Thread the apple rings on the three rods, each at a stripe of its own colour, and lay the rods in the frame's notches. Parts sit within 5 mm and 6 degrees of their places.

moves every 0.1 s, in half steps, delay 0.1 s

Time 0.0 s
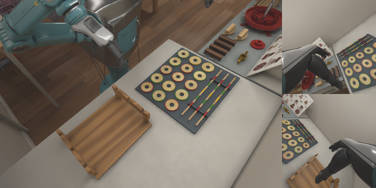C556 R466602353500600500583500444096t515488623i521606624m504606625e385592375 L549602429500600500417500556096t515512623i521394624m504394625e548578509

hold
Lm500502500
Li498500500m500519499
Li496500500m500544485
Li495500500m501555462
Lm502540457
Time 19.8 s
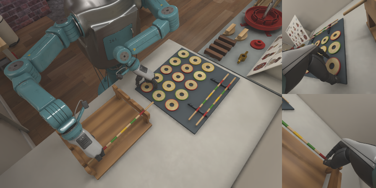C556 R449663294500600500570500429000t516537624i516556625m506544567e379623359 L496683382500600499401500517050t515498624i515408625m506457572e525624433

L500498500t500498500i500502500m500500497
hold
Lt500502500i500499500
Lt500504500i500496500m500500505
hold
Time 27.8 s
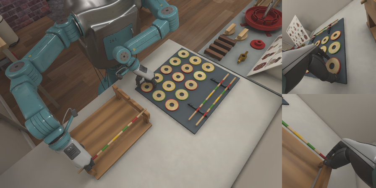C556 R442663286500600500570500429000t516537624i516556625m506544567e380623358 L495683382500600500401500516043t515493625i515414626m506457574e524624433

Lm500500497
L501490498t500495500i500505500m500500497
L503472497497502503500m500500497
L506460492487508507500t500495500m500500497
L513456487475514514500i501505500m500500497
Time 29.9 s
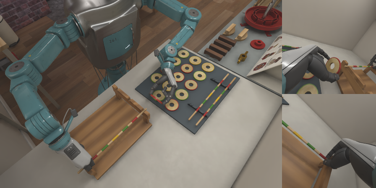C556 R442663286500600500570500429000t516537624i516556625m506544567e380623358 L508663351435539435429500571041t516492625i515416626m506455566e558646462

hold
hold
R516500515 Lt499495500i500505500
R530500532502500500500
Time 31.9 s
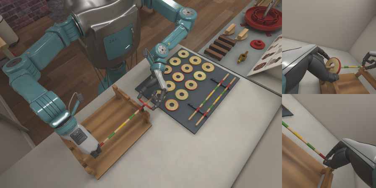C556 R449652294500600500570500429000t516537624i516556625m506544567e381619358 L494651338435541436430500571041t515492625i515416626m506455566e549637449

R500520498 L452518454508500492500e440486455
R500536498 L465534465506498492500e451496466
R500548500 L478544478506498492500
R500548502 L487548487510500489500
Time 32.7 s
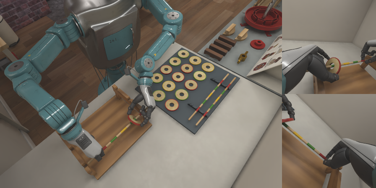C556 R449663294500600500570500429000t516537624i516556625m506544567e379623358 L483663327444562445430500571041t515492625i515416626m506455566e530632435

hold
hold
Lt501496500i500504500
Lt500499500i500501500
Lt500501500i500499500
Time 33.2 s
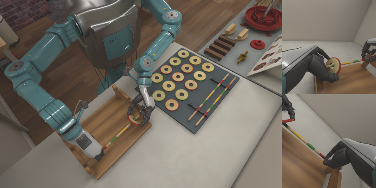C556 R449663294500600500570500429000t516537624i516556625m506544567e379623358 L483663327445563445430500571041t515492625i515416626m506455566e528631435

Lt500501500i500499500
Lt500502500i500498500
Lt500503500i500497500
Lt500506500i500494500m500500501
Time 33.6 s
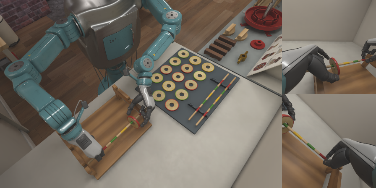C556 R449663294500600500570500429000t516537624i516556625m506544567e379623358 L483663327445563445430500571044t515493625i515414626m506455566e529631435

Lm500502504
Li500496500m500502505
Lm500500506
hold
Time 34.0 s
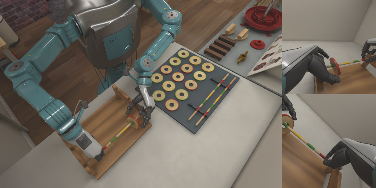C556 R449663294500600500570500429000t516537624i516556625m506544567e379623358 L483663327445563445430500571051t515499625i515408626m506457571e529631435

hold
L502496501502500500500m500500501
L508480506504498499500
R503500503 L514462515505496497500
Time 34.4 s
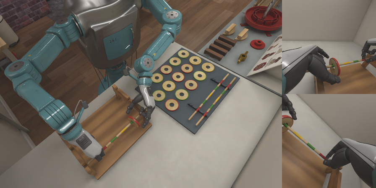C556 R449663294500600500570500429000t516537624i516556625m506544567e379623358 L484662328445563446429500571052t515499625i515407626m506456574e529630435

R516500517 L523450529511492493500
R533500533 L533448544517488492500
R551500552 L542462558522484489500
R564500563e514486497 L546478565524484488500
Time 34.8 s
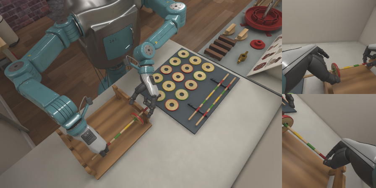C556 R454663299500600500570500429000t516537624i516556625m506544567e379623358 L490653335452571448424497565052t515499625i515407626m506456574e533623437

R574500571 L535490551520486489500
R578498576 L522496534515490492500
R578500578 L514500523511494495500
R577500574 L515498521509494496500
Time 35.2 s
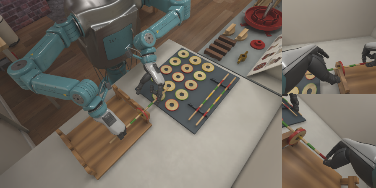C556 R470663314500600500570500429000t516537624i516556625m506544567e384621357 L497651345462580454418494558052t515499625i515407626m506456574e538616441

R569500568 L515496521507494496500e506482507
R557500556 L515496521507494496500
R540500540e528490497 L515496521509494496500
R526498525 L513496522509494496500
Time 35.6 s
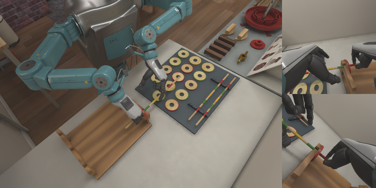C556 R483663327500600500570500429000t516537624i516556625m506544567e393620356 L500650350466583457416494554052t515499625i515407626m506456574e539613443

R514498515 L513496522509494496500
R508502508 L515498521509494496500
L515498521509494496500
R500500500 L513496522507494496500
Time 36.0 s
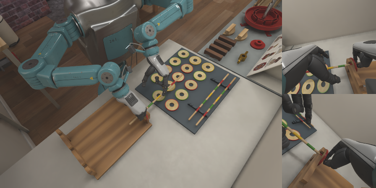C556 R486663330500600500570500429000t515537624i516556625m506544567e396619355 L504650355471587461413493549052t515499625i515407626m506456574e540610444

R495500497 L513496522507494496500
R492500492 L515498521509494494500
R486500485 L515498521509496494500
R478500476 L513496522509494496500
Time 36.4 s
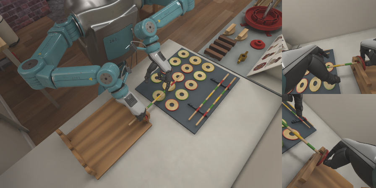C556 R485663329500600500570500429000t516537624i516556625m506544567e395619355 L507649359475590465411493545052t515499625i515407626m506456574e541609445

R463500466 L515496521509494496500
R450500452 L515498519509494496500
R436500439 L513498520509494496500e501488506
R427500427 L513500522509494496500e499488502
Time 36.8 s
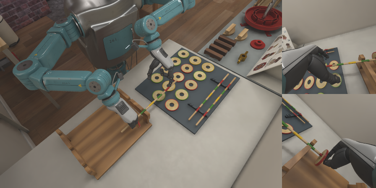C556 R477663321500600500570500429000t516537624i516556625m506544567e390620356 L510649364479593470409493541052t515499625i515407626m506456574e542607446

R422500422 L511518522517488492500e489490496
R422500424 L509542520524482488500
R425500427 L500566508527480485500
R431500432e481500507 L491580496527480485500e445552449
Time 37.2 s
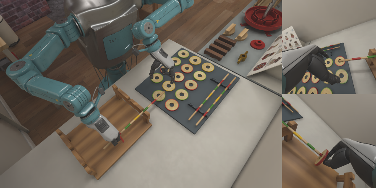C556 R460663305500600501570500429000t516537624i516556625m506544567e381622358 L513655369488597481405495531052t515499625i515407626m506456574e540605445

R446500445498500500500 L486584493525482486500e439562449
R460500460 L486580493522484487500e441562459
R479500480 L491566496514490490500e459556473
L495552497509494496500
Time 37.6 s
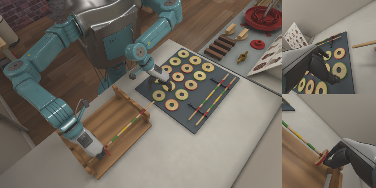C556 R449663294500600500570500429000t516537624i516556625m506544567e379622359 L510672368499600497402500518052t515499625i515407626m506456574e528617435

L500528498
hold
hold
L500512500
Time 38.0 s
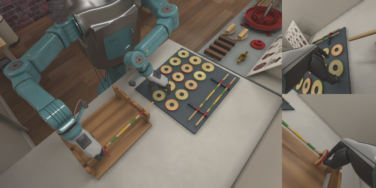C556 R449663294500600500570500429000t516537624i516556625m506544567e379622359 L510677368500600500401500516052t515499625i515407626m506456574e524622433

L500524500
L498528500
L498524500
L500516500
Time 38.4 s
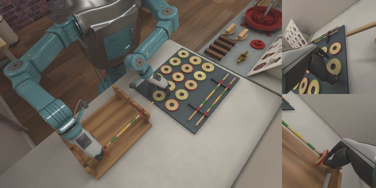C556 R449663294500600500570500429000t516537624i516556625m506544567e379622359 L510682368500600500401500516052t515499625i515407626m506456574e524625433

L500506500
L500500500500500498500
hold
Lt500498500i500502500
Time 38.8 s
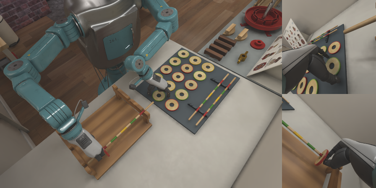C556 R449663294500600500570500429000t516537624i516556625m506544567e379622359 L510683368501600500401501516052t515499625i515407626m506456574e524626433

Lt500492500i500507500
Lt500489500i500511500
Lt500489500i500511500
Lt500497500i500502500
Lt500496500i500503500m500500497
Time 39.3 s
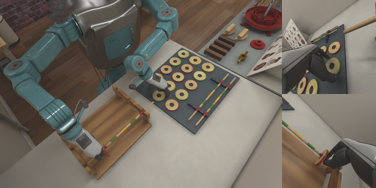C556 R449663294500600500570500429000t516537624i516556625m506544567e379622359 L510683368501600500401501516042t515493624i515415626m506456574e524626433

L502498500
L502482500497502503500t501494500i501504500m500500497
L501464498493504504500i501505500m500500497
R500498500 L501456496480510511500t500495500m500500497
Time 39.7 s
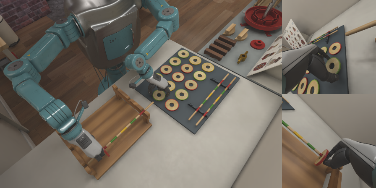C556 R449663294500600500570500429000t516537624i516556625m506544567e379622359 L510680368500600498401500517041t515492624i515415626m506456571e525625433

L503456493469516516500t500495500m500500497
L506458492460520522500
L507462488456524523500
L507472486455524525500
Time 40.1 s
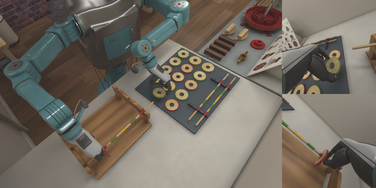C556 R449663294500600500570500429000t516537624i516556625m506544567e379622359 L510671365486596475405494530041t515492624i515415626m506456567e537622440

L507482484455524525500
L506486482455524525500
L506486480454524523500
L508486480454524523500
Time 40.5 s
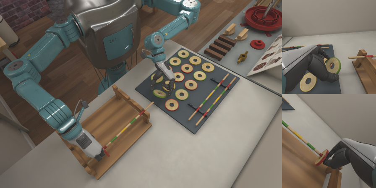C556 R449663294500600500570500429000t516537624i516556625m506544567e379622359 L511666361463579450413491549041t515492624i515415626m506456567e552628451

L508488480455524525500
L504490481458522522500
L499494480461520519500e511552530
L488502474469516516500
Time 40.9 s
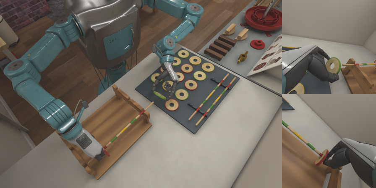C556 R449663294500600500570500429000t516537624i516556625m506544567e379622359 L511663356443553437424496565041t515492624i515415626m506456567e559640462

L479510472477512514500
L481508482
L492502494497502503500
L500500500
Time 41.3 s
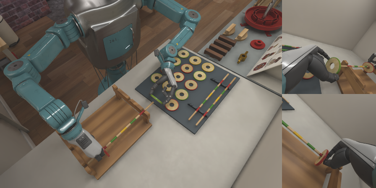C556 R449663294500600500570500429000t516537624i516556625m506544567e379622359 L507663351435539435429500571041t515492624i515415626m506456567e558649463

hold
L498502499498500500500
L487502489495500503500
L476502479490500509500
L471504474489500513500
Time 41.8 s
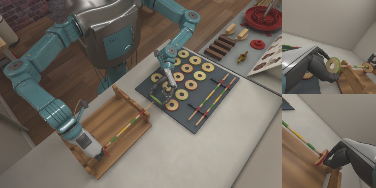C556 R449663294500600500570500429000t516537624i516556625m506544567e379622359 L507663350434538435430500571041t515492624i515415626m506456567e557650462

L473504473489500513500
L478496478
R500496500 L487486487e490494484
R500482500 L492472492t502495500i500505500m500500499e499478486
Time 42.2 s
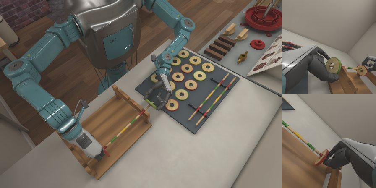C556 R449663294500600500570500429000t516537624i516556625m506544567e379622359 L501663345432528433430500571041t515492624i515415626m506456567e550658458

R500468500 L494466493e503472487
R500456500 L492454494503500497500
R500452500 L488452491508500492500
R500464500 L478460478513500485500
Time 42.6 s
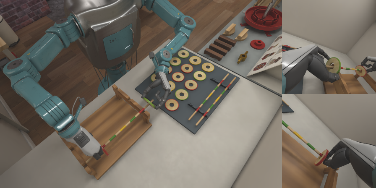C556 R449657294500600500570500429000t516537624i516556625m506544567e380620358 L499656343432529433430500571041t516492624i515415626m506456566e551651455

R500482500 L467478467518500481500
L454490453515500484500t499495500e452442446
R500502500 L444500447510500489500e438462445
R500518500 L452516454506500492500
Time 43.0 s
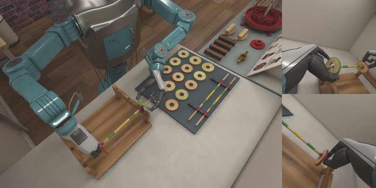C556 R449652294500600500570500429000t516537624i516556625m506544567e381619358 L493651337436543437430500571041t516492624i515415626m506456566e545638446

R500536500 L465534465507498494500
R500548500 L478546478508498492500
R500550500 L487548487510500489500
R500532500 L489536490515500484500
